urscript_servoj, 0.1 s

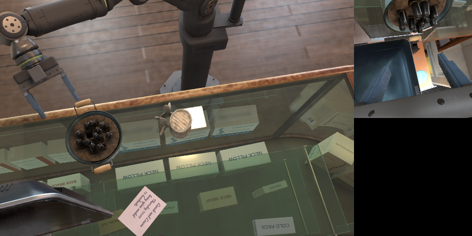R joints -31 53 19 57 94 109, 554 533 213, -33 77 -54, -92 -39 0, 88. Camera 305 911 961, -8 -36 -93, -98 18 2
servoj([-0.5364, 0.9240, 0.3289, 0.9865, 1.6347, 1.9110])
rq_move(52)

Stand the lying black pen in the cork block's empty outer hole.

servoj([-0.5345, 0.9267, 0.3139, 0.9878, 1.6431, 1.9204])
rq_move(1)
